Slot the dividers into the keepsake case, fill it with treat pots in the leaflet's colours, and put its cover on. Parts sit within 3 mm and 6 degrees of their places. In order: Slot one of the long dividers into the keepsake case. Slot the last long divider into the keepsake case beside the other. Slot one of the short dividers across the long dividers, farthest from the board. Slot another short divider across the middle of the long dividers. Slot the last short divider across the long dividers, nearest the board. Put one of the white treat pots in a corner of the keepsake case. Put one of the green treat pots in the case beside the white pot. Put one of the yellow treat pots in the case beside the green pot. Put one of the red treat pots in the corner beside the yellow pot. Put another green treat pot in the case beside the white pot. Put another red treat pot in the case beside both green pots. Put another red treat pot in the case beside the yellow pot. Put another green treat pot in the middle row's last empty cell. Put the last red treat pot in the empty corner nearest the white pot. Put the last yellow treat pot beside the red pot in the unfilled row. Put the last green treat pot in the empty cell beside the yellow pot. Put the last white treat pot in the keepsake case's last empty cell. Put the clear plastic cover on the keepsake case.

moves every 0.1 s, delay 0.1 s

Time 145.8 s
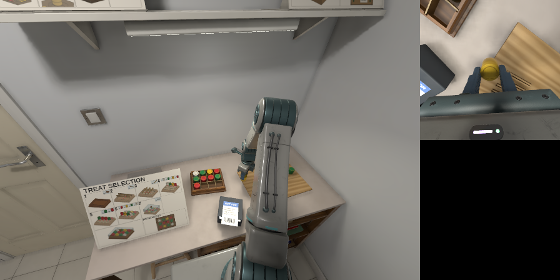C540 R543693398500600500560500580034e539562349 E486540

R443500495
R443499496
R443500496e460500499
R443500496
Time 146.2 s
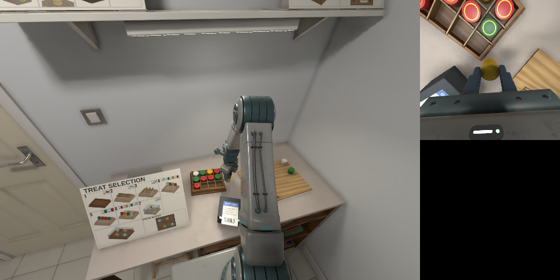C540 R523693396500600500560500580034e528561349 E486540

R444501495
R450502496
R459504497
R472507498
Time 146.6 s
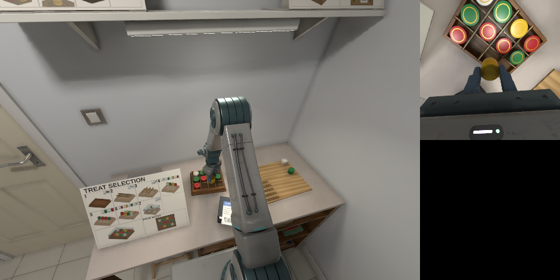C540 R501694395500600500560500580034e513562348 E486540

R484508499
R493506499
hold
hold
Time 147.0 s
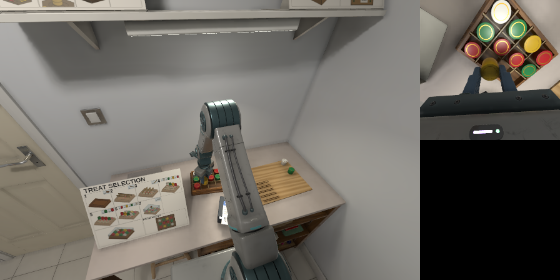C540 R493696394500600500560500580034e507564348 E486540

hold
hold
R500504500
R499510499499500500500
R499515499
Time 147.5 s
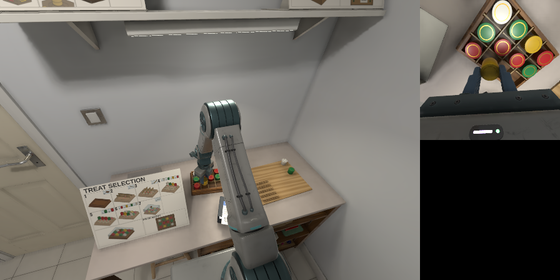C540 R492697394500600500560500580034e507565349 E486540

R499517500
R500517501
R500517500
R501514500
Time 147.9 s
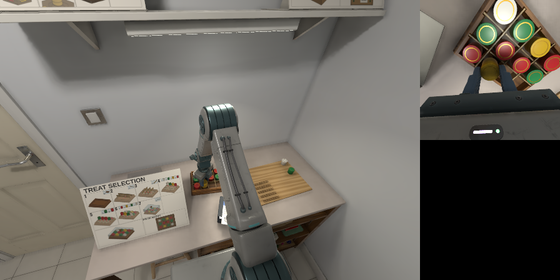C540 R492703394500600499560501580034e506569352 E486540

R500511500
R500506500
hold
hold
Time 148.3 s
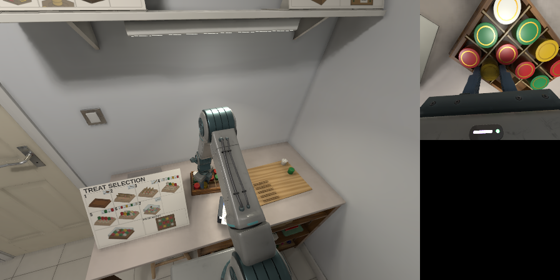C540 R492708394500600499560501580034e505572354 E486540

R500501500500500500516
hold
hold
hold
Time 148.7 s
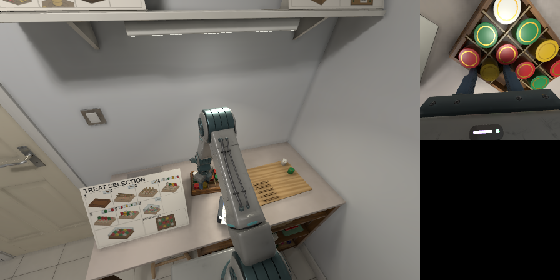C540 R492708394500600499560501580050e505572354 E486540

R500495499
R500488500
R504481501
R512478502
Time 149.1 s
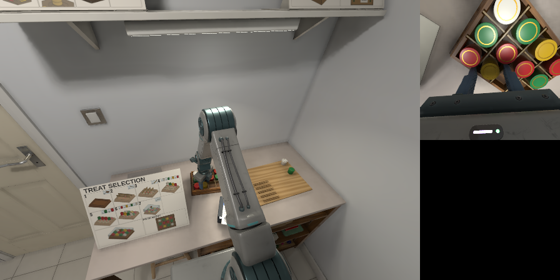C540 R492706394500600499560501580050e506571353 E486540

R525480505500501500500
R539486508501502501500
R551493511501503502500
R556497512501503502500
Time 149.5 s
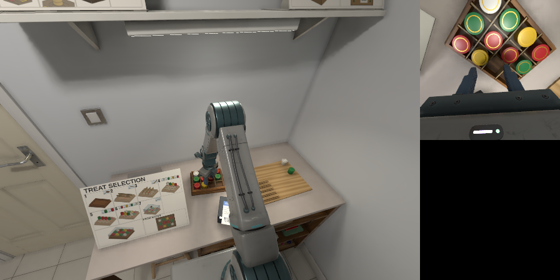C540 R504698396499600500561500579050e517565351 E486540

R557499512501503501500
R557499512502503501500
R557500512502503501500
R558500512502503501500
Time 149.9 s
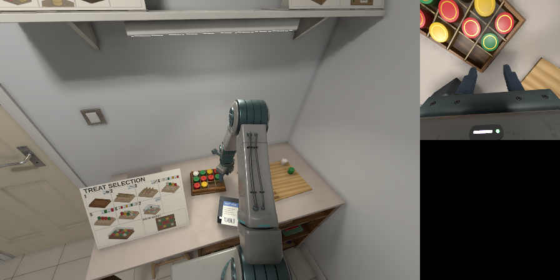C540 R524698401497600502564500577050e530565352 E486540

R556500512502503502500
R556499512502504502500
R557499512502504501500
R557499512501503501500
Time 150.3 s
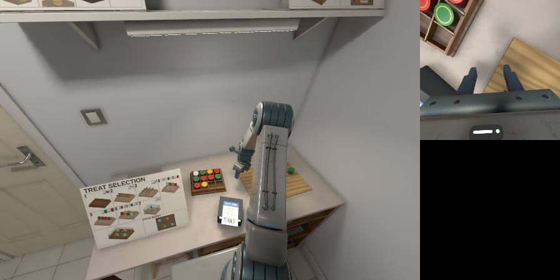C540 R549697406495600505568500573050e550568351 E486540

R557499512501503501500
R557499512502504502500e532513496
R556500512502504502500e531515496
R556500512502503501500
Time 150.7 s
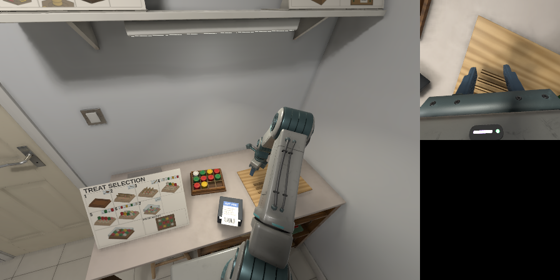C540 R569697410493600507571500571050e561572350 E486540

R557500512502503501500
R557499512502503501500
R557499513502503501500
R557499513502503501500
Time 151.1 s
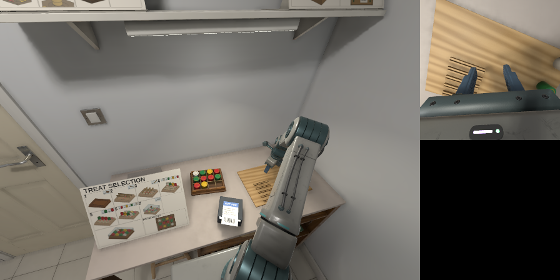C540 R595697416491599510574500567050e576583348 E486540

R557500512502504501500
R556500512502504501500
R552501512502503501500
R545503510501502501500
